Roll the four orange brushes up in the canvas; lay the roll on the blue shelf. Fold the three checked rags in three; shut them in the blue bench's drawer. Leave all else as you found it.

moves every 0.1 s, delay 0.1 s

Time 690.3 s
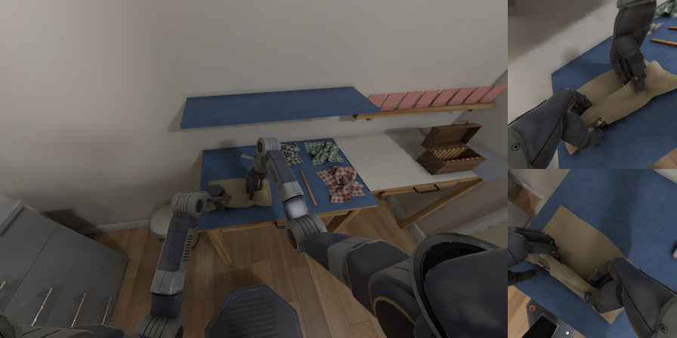C549 R494651348488571430477566571006t515535624i521557625m504556625r487565621l472553609e535617295 L466654341522598502502502400032t515477624i521430625m504430625r487429621l472427609e445633241 E491549

R500498502 L500499500
R499499503 L500499500
R499499503 L500499500
R500499502 L500499500
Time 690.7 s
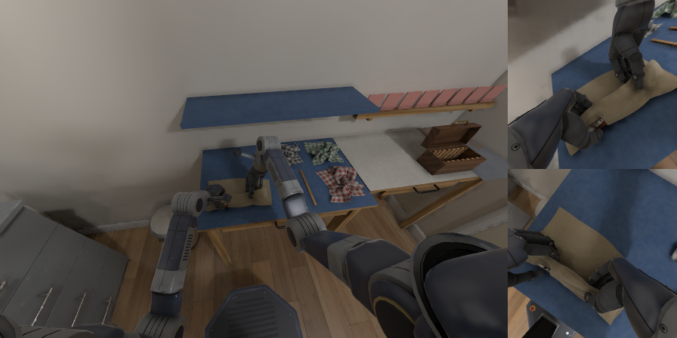C549 R494651349488571430477566571006t515535624i521557625m504556625r487565621l472553609e535616296 L466654341522598502502502400032t515477624i521430625m504430625r487429621l472427609e445633242 E491549

R500500502 L500499500
R500500502 L500499500
R500499502
R500499502
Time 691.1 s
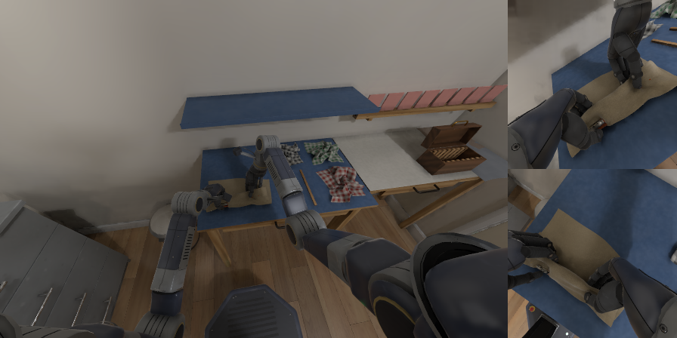C549 R494651350488570430477566571006t515535624i521557625m504556625r487565621l472553609e534615297 L466654342522598502502502400032t515477624i521430625m504430625r487429621l472427609e445633242 E491549

R500500501
hold
hold
R500499499
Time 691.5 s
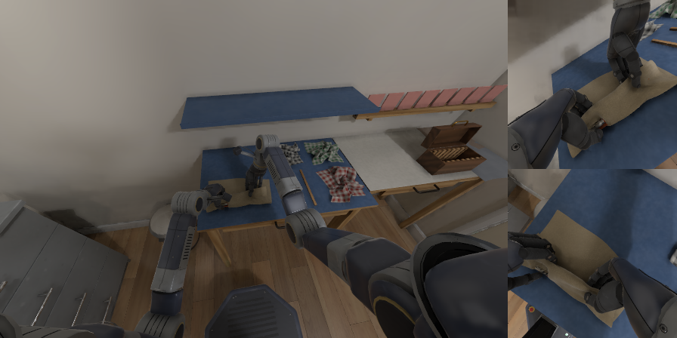C549 R494651351488571430477566571006t515535624i521557625m504556625r487565621l472553609e534615298 L466654342522598502502502400032t515477624i521430625m504430625r487429621l472427609e445633242 E491549

hold
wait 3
R500498500t500498500i500502500m500502500r500501500l499503501 L500500500t500508500i500492500m500492500r500492500l500492500
R500497501t500492501i500509501m500510501r500506500l498511501 L500500501t500517500i500483500m500485500r500487501l500483500
R500497502t500485500i500516500m500512500r500511500l499520501 L500499501m500485500r500487500
